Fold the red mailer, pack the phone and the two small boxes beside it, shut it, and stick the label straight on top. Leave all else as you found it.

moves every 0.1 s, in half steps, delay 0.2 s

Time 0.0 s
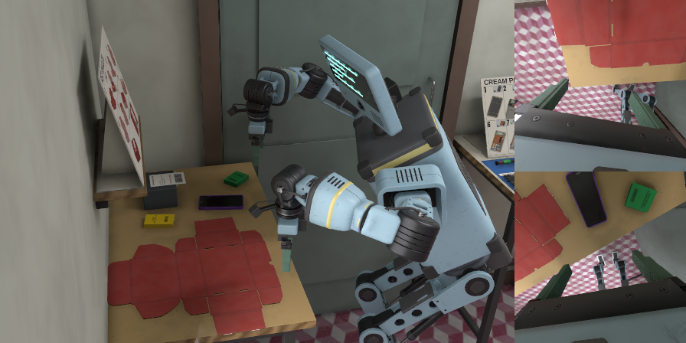C530 R502724672500600500509500600110e545684734 L520735561499600500510500600110e587693523

hold
R500496500 L500496500
R500486500e496502501 L500488500e504482501
R503474499e494498500 L500476500e507466504
R502464501e496488499 L500464500e507454504
R500458500e498478495 L502456501e507448504
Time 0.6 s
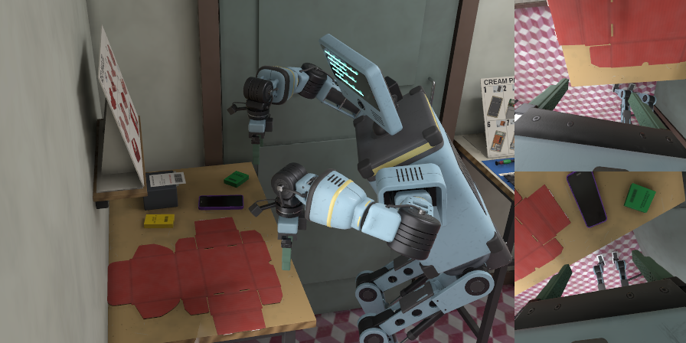C530 R502721672500600500509500600110e545685734 L520733561499600500510500600110e587692524

R500446500501500503500e501468492 L500446500499500502500e508440507
R501448498e503466492 L500448500e508442507
R500454500e502466494 L501452498e507448504
R500458500e504464495 L501458498e505450504
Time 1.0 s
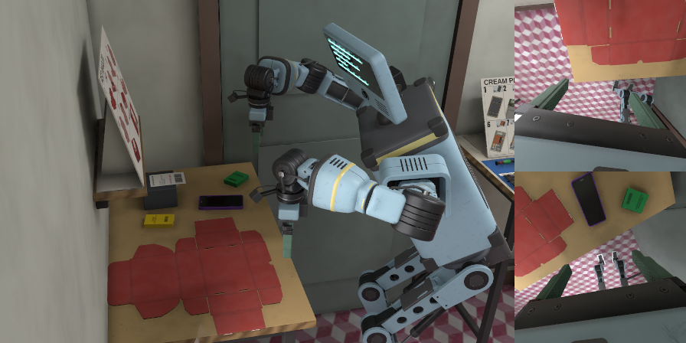C530 R502711672498600500509500600110e545680733 L520723561498600500510500600110e589680525

R500456500e504464495 L500458500e505448504
R500454500e506462496 L500456500e505446504
R500454500e506458496 L500454500e507444504
R502452501e508456494 L502452501502500501500e507442504
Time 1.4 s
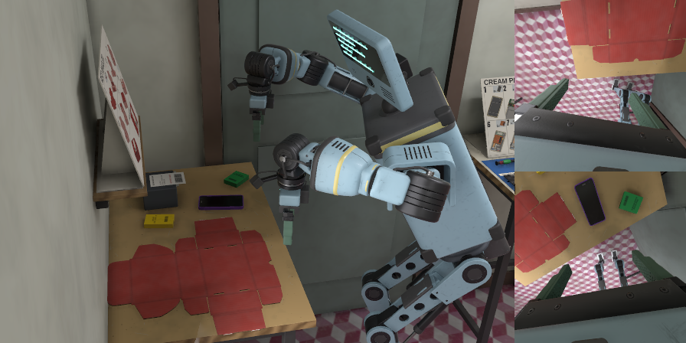C530 R503701672499600500509500600110e545672732 L521713561498600500510500600110e590669526

R503452499e508456494 L500452500e509442505
R501454498499500502500e511456493 L500454500499500502500e506442506
R500454500e511456493 L500454500e506442506
R499454502e511456491 L502454501e506440506
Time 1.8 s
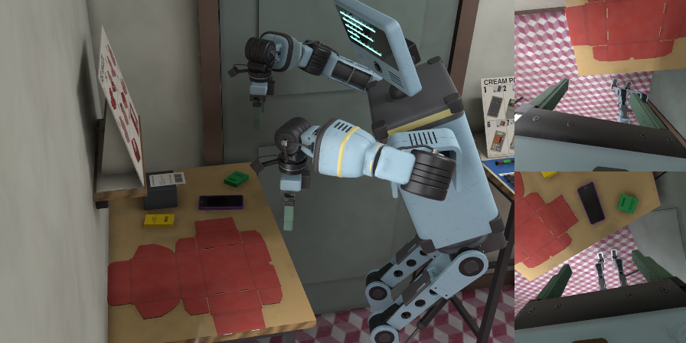C530 R503691671498600500509500600110e547663730 L521703561497600501510500600110e591657527

R500452500e515454488 L500452500e508436509
R500460500e515456486 L501460498e506440508
R500464500e518460485 L501464498e505442510
R498468499e518462483 L498468499e504442512
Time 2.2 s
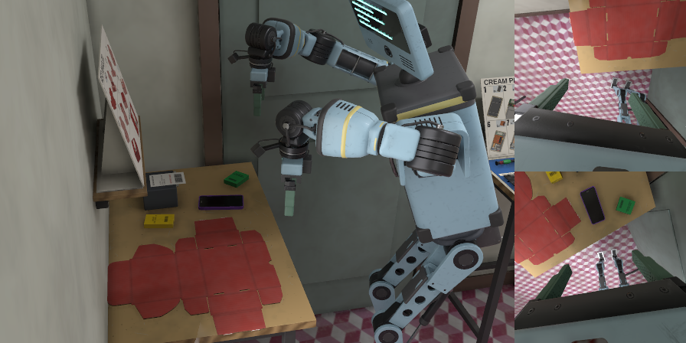C530 R503680672498600500509500600110e550653728 L521693561497600500510500600110e593643529

R497480501501500498500e519470481 L498478499501500498500e500448513
R497496501e511486485 L497492501e495466509
R496506501499500497500 L497502501499500497500e494488504
R496510501 L498506499e495500502
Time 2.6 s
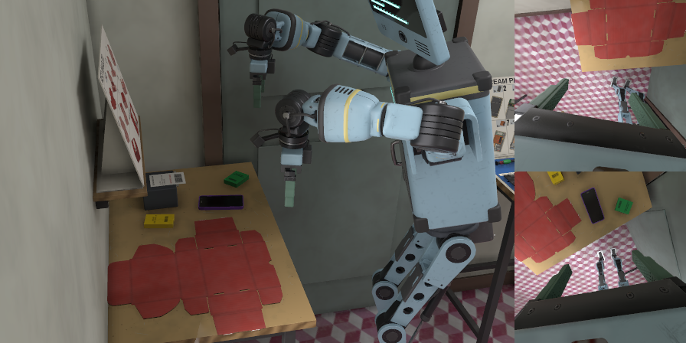C530 R503675672499600500509500600110e554645725 L521687561498600500510500599110e593631531

hold
hold
hold
hold
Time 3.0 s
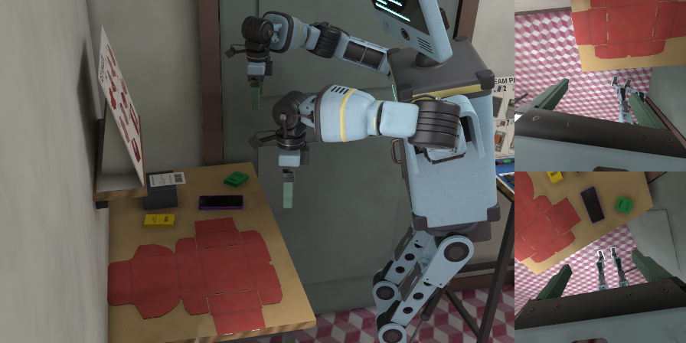C530 R502676672500600499509501600110e554646724 L520688561499600500510500599110e592630532

L500500500502498501500
L499500496
L501500492503496503500
L499502489505496504500
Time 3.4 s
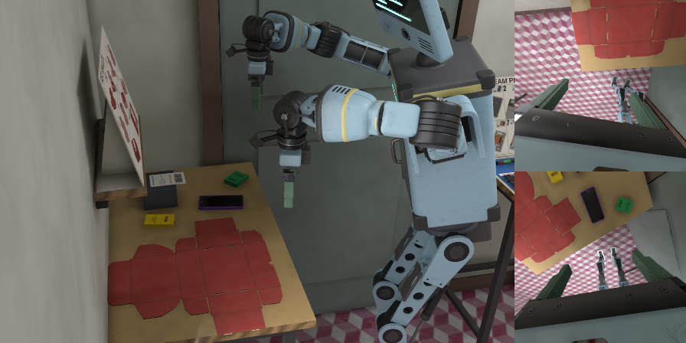C530 R502676672500600499509501600110e554646724 L520688561499600500509500600110e592630532

L500506487509494505500
L499508483509492505500
L500510481511492506500
L498514480512490508500
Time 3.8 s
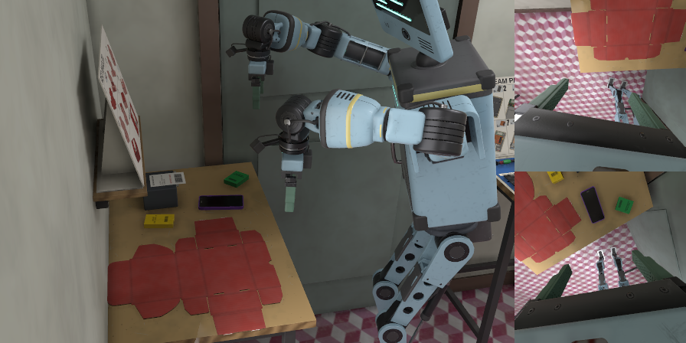C530 R502676672500600499509501600110e554646724 L520689558496600505506495600110e594633529

L498518480516490510500e524536474
L498520482518490510500
L497522484518488508500
L496528488520488509500
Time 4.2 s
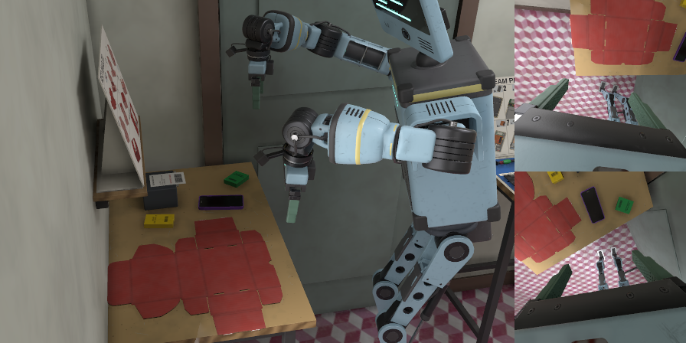C530 R502676672500600499509501600110e554646724 L520692554489598515499485599110e599640524

L492532493522488510500e518560477
L490536499524488510500e515564480
L485536506526488511500e515572482
L483540513526490511500e509582486
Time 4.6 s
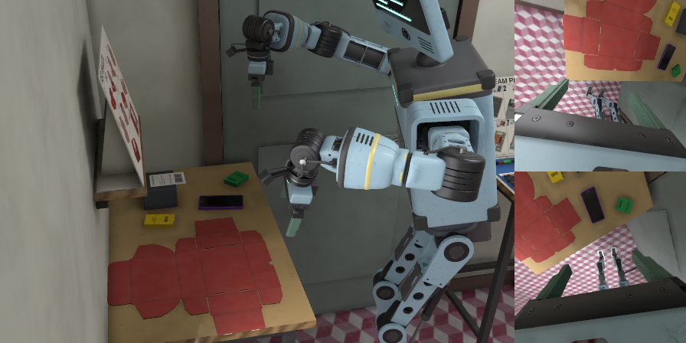C530 R502676672500600499509501600110e554646724 L519699551481594528492470595110e603652519

L480546521527490509500e503586491
L478554528530488506500e497590497
L476560532529488501500e488586504
L475564536525490496500e482580509
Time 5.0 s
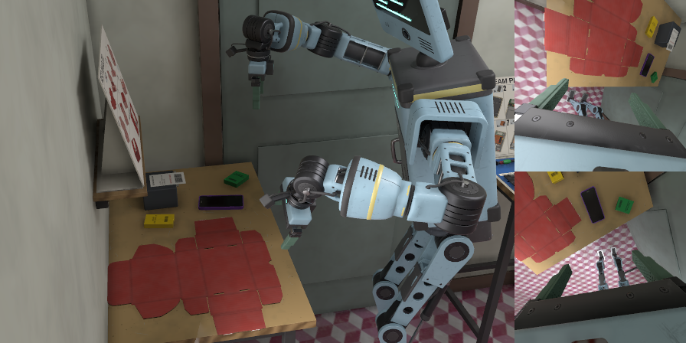C530 R502676672500600499509501600110e554646724 L515708555472585544487451586110e606668515

L473560543521492494500e472568514
L476566553518494489500e466560518
L474562563516496491500e461554523
L473554573514500490500e455548527
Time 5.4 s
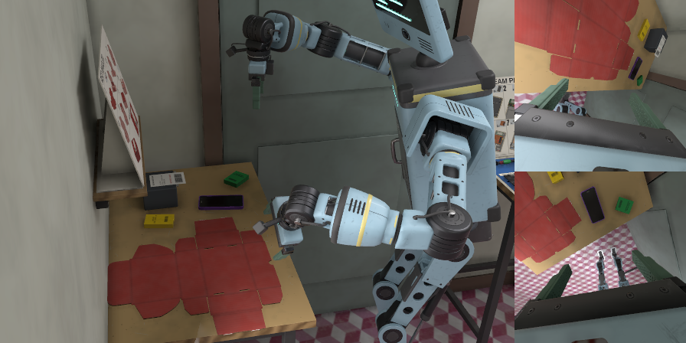C530 R502676672500600500509501600110e554646724 L509722563471577557480437575110e602686517

L474554584512502489500e447544531
L471546592510506491500e443538536
L472542600507508492500e438532540
L475534605504510495500e435522541
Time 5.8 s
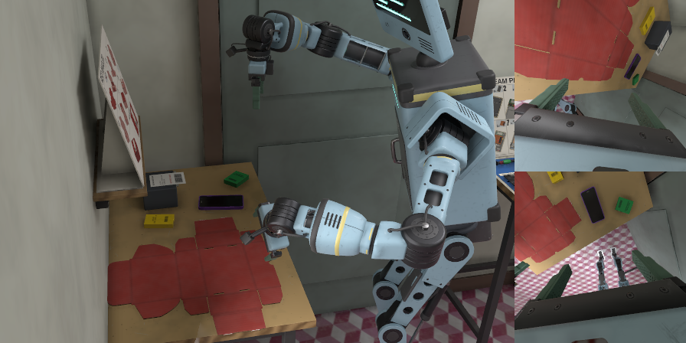C530 R502676672500600500509500600110e554645724 L503734579477572565475431568110e592696523

L480532607500510494500e434514545
L482522608498512495500e433506549
L483516606494514498500e431496553
L486518603492514499500e433488553
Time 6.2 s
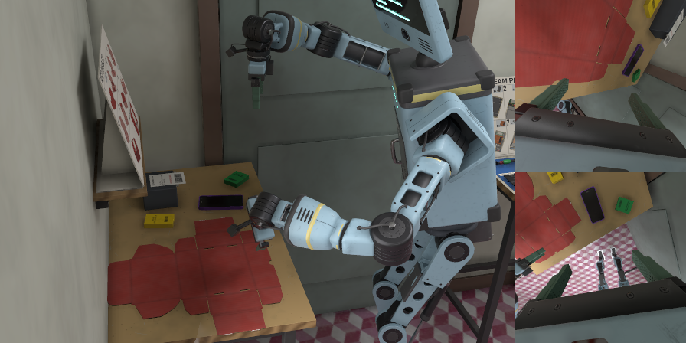C530 R502676672499600500509500600110e554646724 L498741602486572568476431568110e578702532

L486510597489514501500e435480554
L489508589487514502500e437474555
L491506582484514505500e441468554
L491502571480514508500e448460554
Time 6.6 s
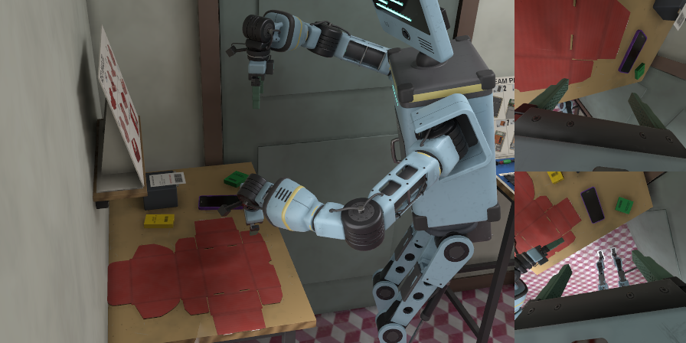C530 R502676672500600500509500600110e554645724 L494744624494576564484436575110e563700543

L488500559480512510500e452454553
L487500551480510510500e457452553
L484498541478510509500e462452550
L483494532477510511500e466450550
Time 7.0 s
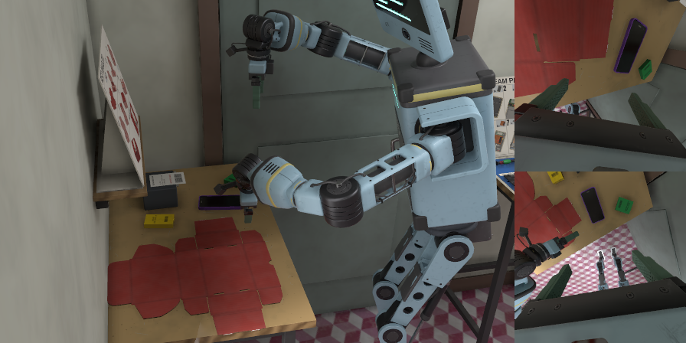C530 R502676672499600500509501600110e554645724 L492745637495584555493445583110e552691555

L481492525478508514500e472448545
L477488518478506516500e479448544
L477488511478506514500e482452540
L475486506480504514500e485452537
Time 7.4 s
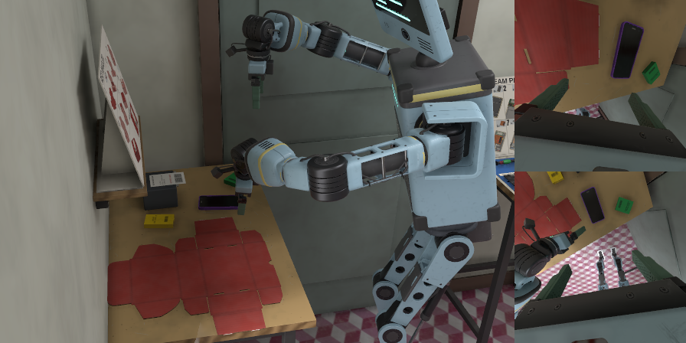C530 R502676672499600500509501600110e554645724 L489744645491591541503459591110e544681566

L474488502482502515500e488456534
L475482498483502513500e494458530
L478482497485502512500e495462528
L479484495485502512500e496466524
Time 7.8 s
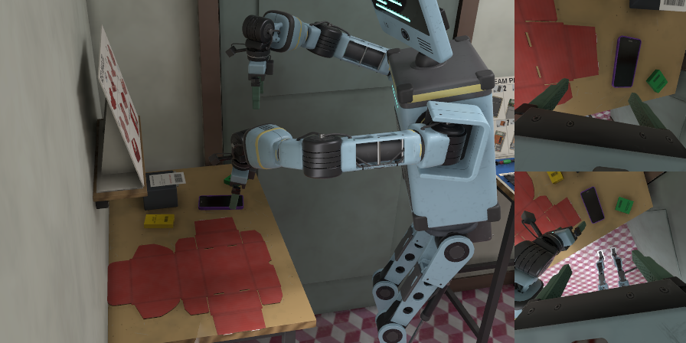C530 R502676672499600500509500600110e554646724 L483741647481595526510476596110e541671574

L480486495488502511500e497472520
L483484494490500509500e501476517
L487488495494500506500e502482513
L491490497494500504500e501486511
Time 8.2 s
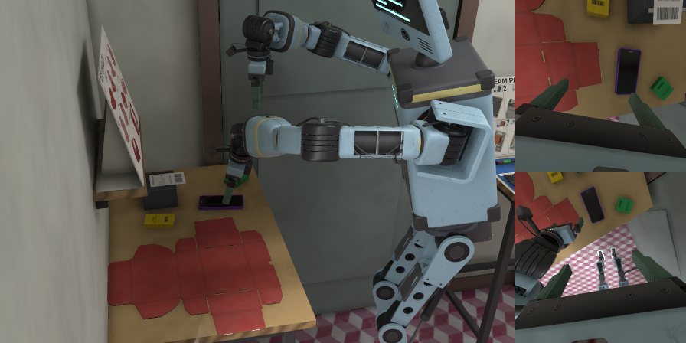C530 R502676672500600500509501600110e554646724 L479738646474595517513486598110e540664579

L494498498495500502500e498494506
R500500500 L496498499e499496502
hold
hold
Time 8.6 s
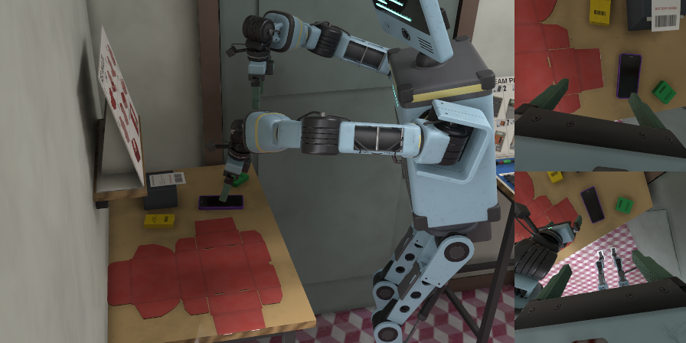C530 R502676672500600500509501600110e554646724 L477736645471595513513490599110e540661581

hold
hold
B501502502
B505506508
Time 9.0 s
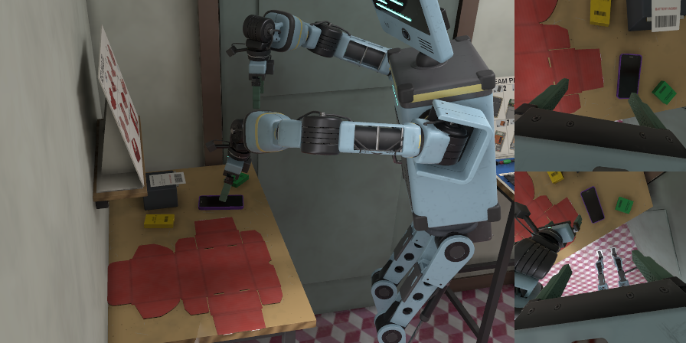C530 R502676672500600499509501600110e554645724 L477736645471595513513491599110e540661581

B511513516
B516520524
B520526531
B523530537
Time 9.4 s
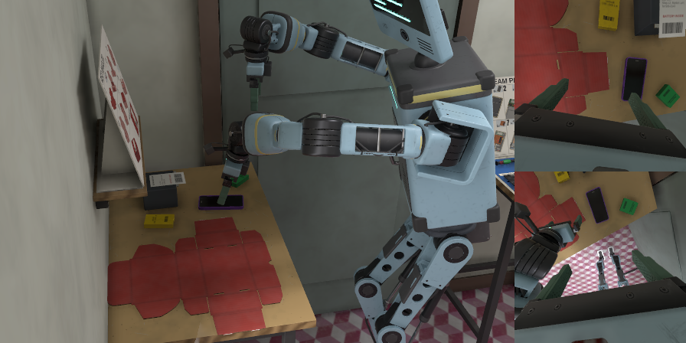C530 R499675665499600499506501600110e551645720 L475735637470595512510491599110e539660577

B525534541
B527536543
B528536544
B527535543
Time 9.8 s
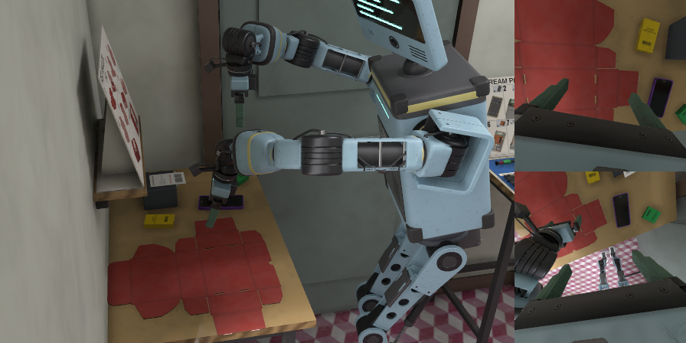C530 R489676641500600499497501600110e534645699 L467736611469595509501491600110e538661556

B525534540
B523531537
B520526532
B516521526
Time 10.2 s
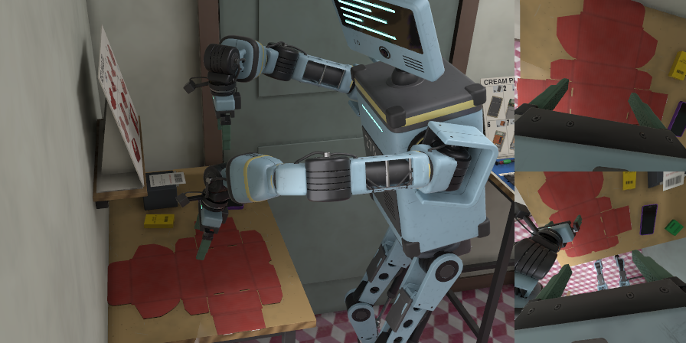C530 R479676604500600500483500598110e517645672 L462736572468595505487490599110e540661530

B512515518
B507508510
hold
hold
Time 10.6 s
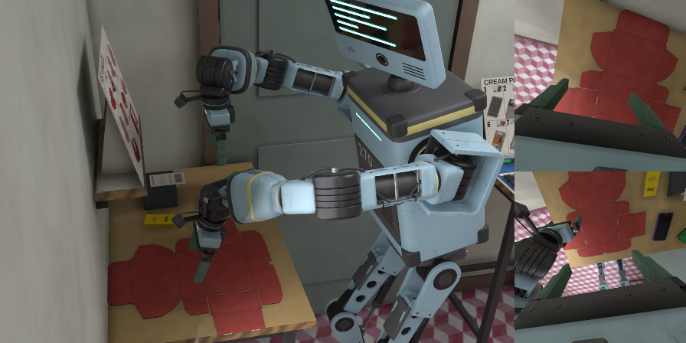C530 R477676587500600500476500597110e509645654 L461736553468595503480490598110e542661514

hold
hold
hold
hold
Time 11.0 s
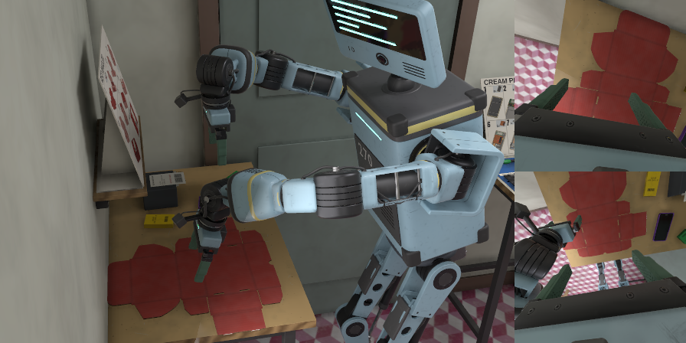C530 R477676587500600499476501597110e508645653 L462736553468595503480491597110e542661513

hold
hold
E493504
E472517
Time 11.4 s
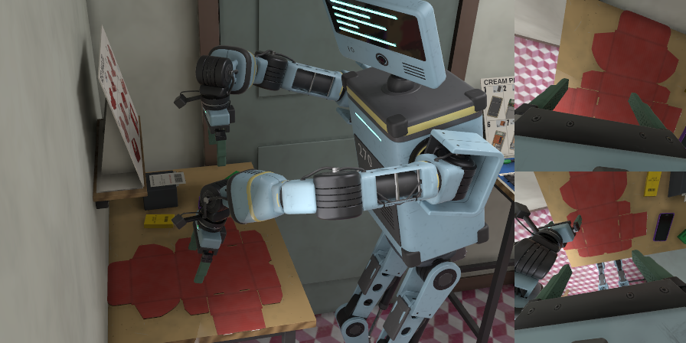C530 R477676586500600499476501597110e508645653 L462736552468595503480491597110e542661513

E439536
E407556
E385569
E380572
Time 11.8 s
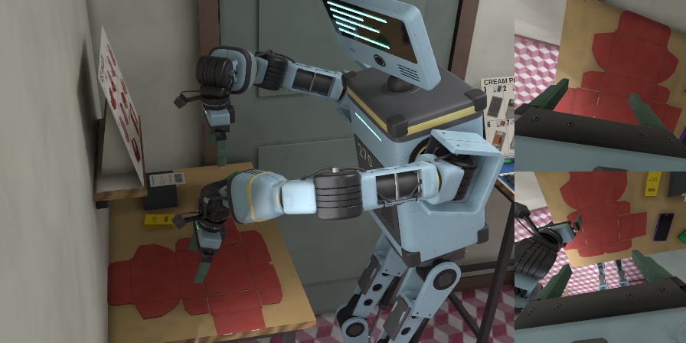C530 R477676586500600499476501597110e508645653 L461736552468595503480490597110e542661513

E394563
E424545
hold
hold
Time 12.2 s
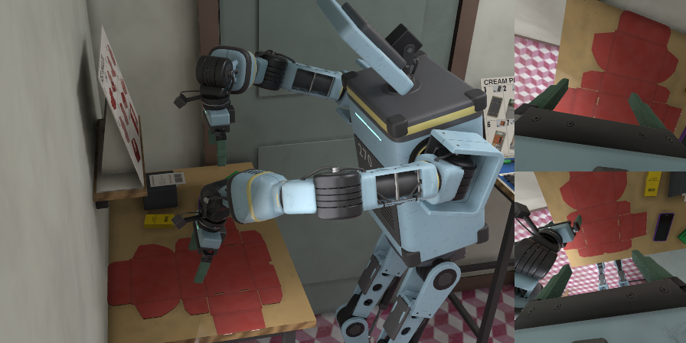C530 R477676586500600499476501597110e508645653 L461736552468595503480490597110e542661513

hold
hold
hold
hold
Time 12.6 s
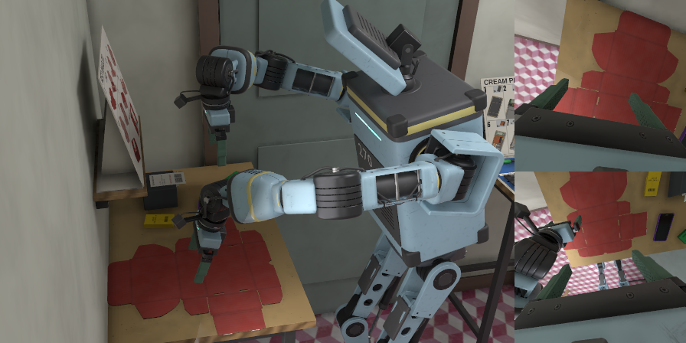C530 R477676586500600499476501597110e508645653 L461736552468595503480490597110e542661513

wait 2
R502500498498502500500
R504500494496504498500
R507500488494506496500
R513500481490508495500e500496504
R517500477486512493500e499492510
R519498475483516491500e497496510
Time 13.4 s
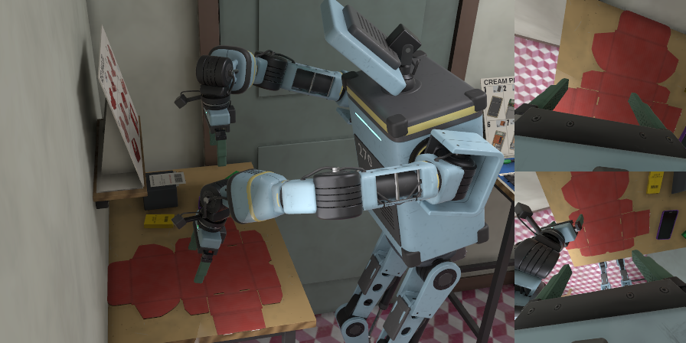C530 R477676585501600497478504598110e508646653 L461736552468595503480491597110e542661513

R522498471483518489500e499496510
R528492464481522485500e501494510
R534490460477526481500e497496514
R538488458477528475500e499494516
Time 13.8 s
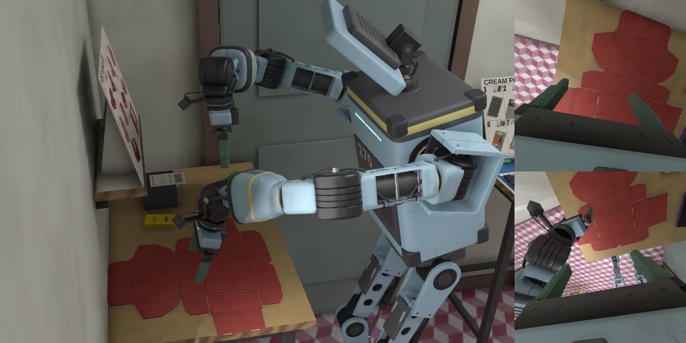C530 R481676580506599487488514598110e508645655 L462736552468595503480491597110e542661513

R540484458476532471500e499492516
R543476455476536465500e499492518
R548472457478538459500e499492522
R548468457479542455500e497494522
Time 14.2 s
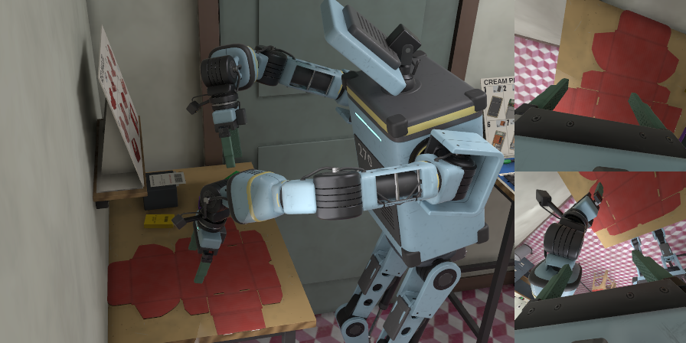C530 R489673570518593467514531594110e508643658 L461736552468595503480491597110e542661513

R548460457479544449500e497492524
R546454459480546441500e497492524
R540446462484548433500e499492524
R534444464488550427500e499492524
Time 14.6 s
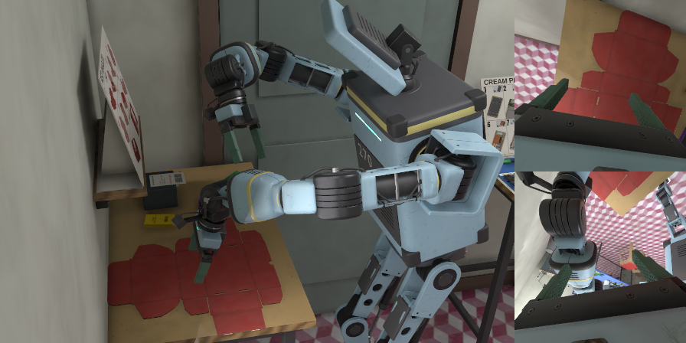C530 R500666561533577445552533579110e507641662 L462736552468595503480491597110e542661513

R526440468491552422500e500492528
R516438473493552416500e500492530
R505438478495552410500e502488530
R493440480496552404500e502490530
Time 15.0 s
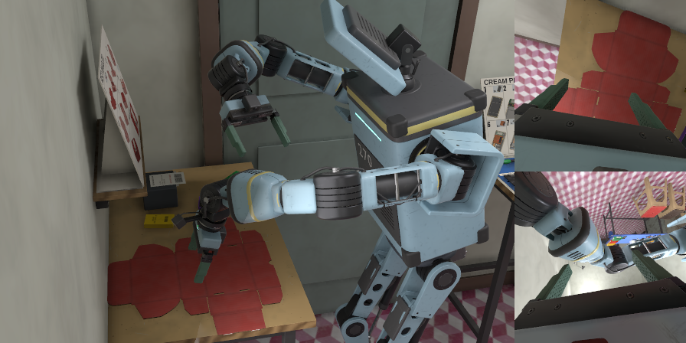C530 R508654553543551425587501550110e507639667 L461736552468595503480490597110e542661513

R479446487500552402500e504488530
R466454494502554396500e506486536
R454468501502554394500e506488536
R444486509502554392500e504492534
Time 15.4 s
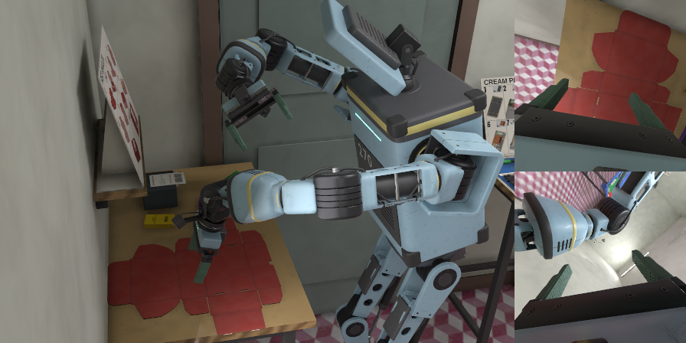C530 R507641549535522409579440516110e508637674 L461736552468595503480490597110e542661513

R435500518501554390500e508486534
R432520528504556392500e508488532
R430536538504558394500
R435554548502558396500e508492534
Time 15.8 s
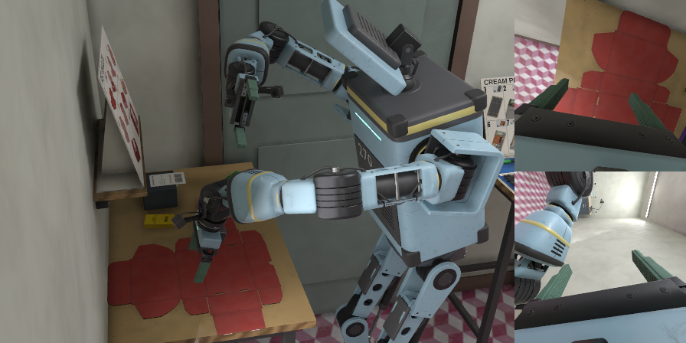C530 R495637551507506400512401494110e509634681 L461736552468595503480490597110e542661513

R443568557502558400500e510490531
R450584567504560402500e512488531
R462590576505562408500e512488527
R475596582505564414500e512490529
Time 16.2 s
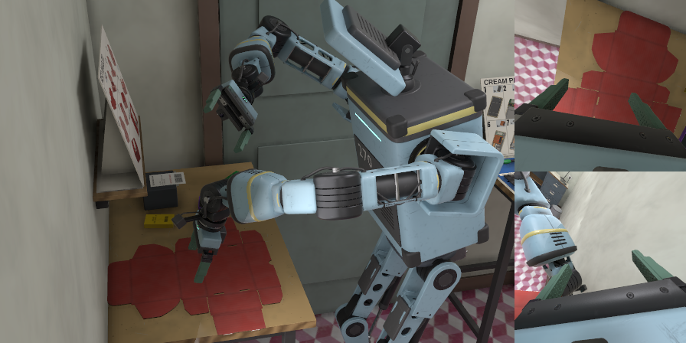C530 R481648560473518405438422503110e511632688 L461736552468595503480490597110e542661513

R487600587507564419500e512490527
R501588588508560429500e513486523
R512596593510560433500e507496522
R522584593510558439500e507496522
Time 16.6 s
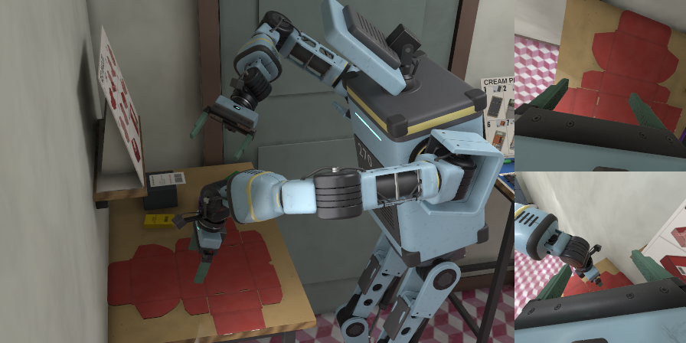C530 R475667577454546424411473538110e513630695 L461735552468595502480490597110e543660513

R531570588511554447500e509494519
R537568584513552453500e507494516
R539558578516548459500e507494514
R540548572514542465500e507494512
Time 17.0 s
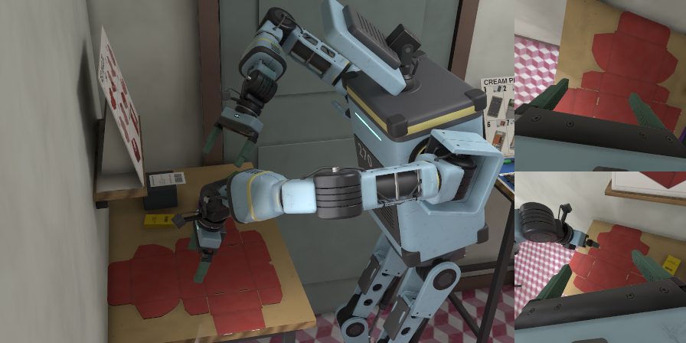C530 R478684595453570446427504569110e515629700 L461736552468595502480491597110e542660513

R540540564512536469500
R535532556512532473500
R531524546513526479500
R526518539511522485500
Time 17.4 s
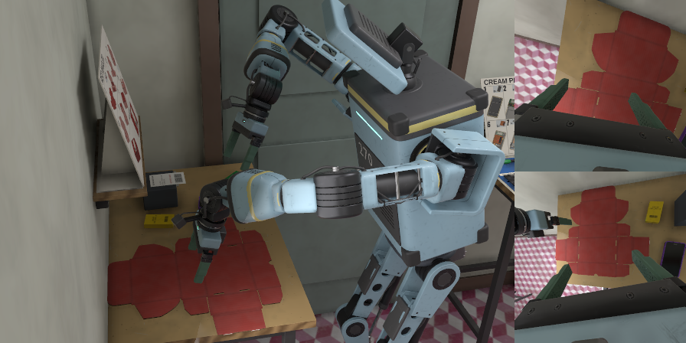C530 R487697613463588471461513591110e517628703 L461736552468595503480491597110e543660514

R522514529507516490500
R513508517504510494500
R504502508502504496500
R500500502
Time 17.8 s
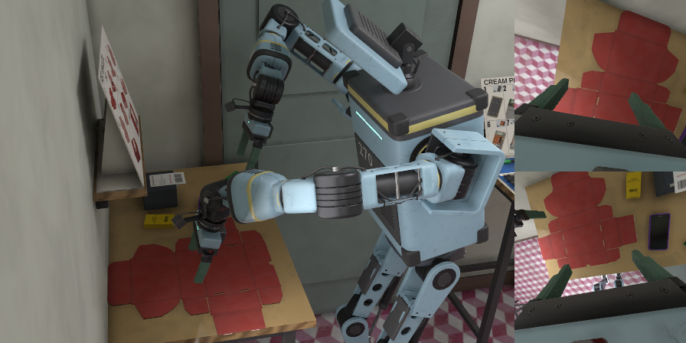C530 R492701621470594483477510597110e518628705 L461736552468595503480491597110e543660514

hold
hold
hold
R465542492500500500494 L500540500500500500494
R433584486 L498580502
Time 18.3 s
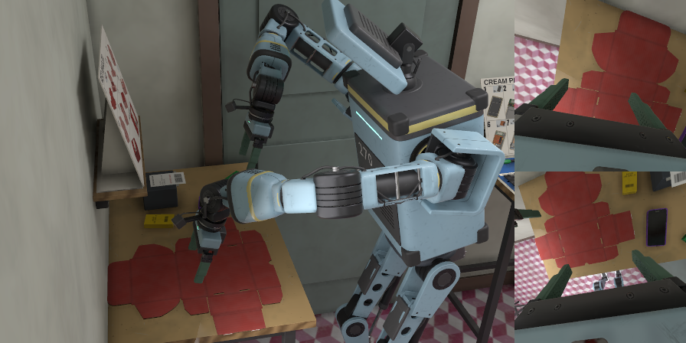C530 R493702623472595485480510597110e518628705 L461736552468595503480491597110e543660514

R415608485e453558459 L496604502
R413602485e459556458 L494586500
R419602485 L500554500
R421600485e460588466
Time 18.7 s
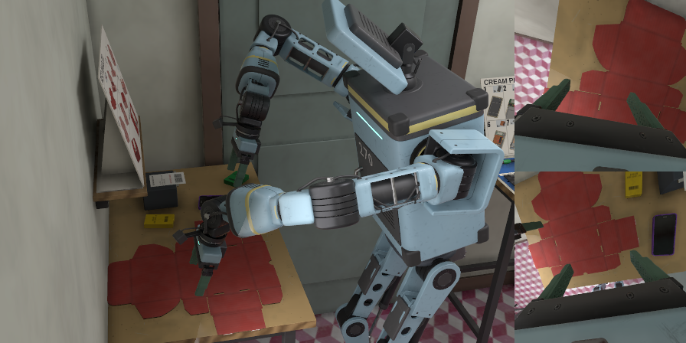C530 R482716620472595485480510598104e511636699 L461750552468595503479490597104e541669515

R419600485e464596466 L500498502
R417604485e471588458
R421598485e479578451
R429586486500500502500e487568453
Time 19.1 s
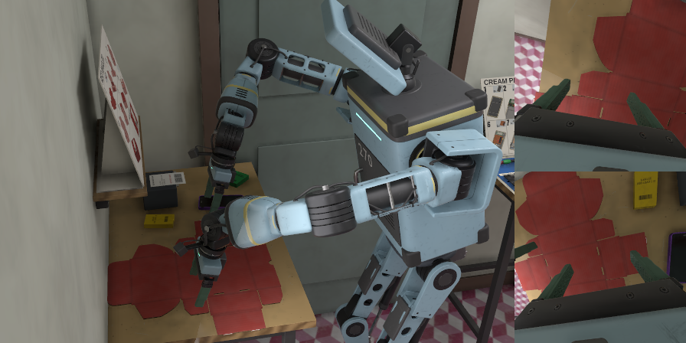C530 R465738617472595485480510598104e503653691 L461756553468595502479491597104e540673516

R453558493e492552466
R476528495
R490508499
hold
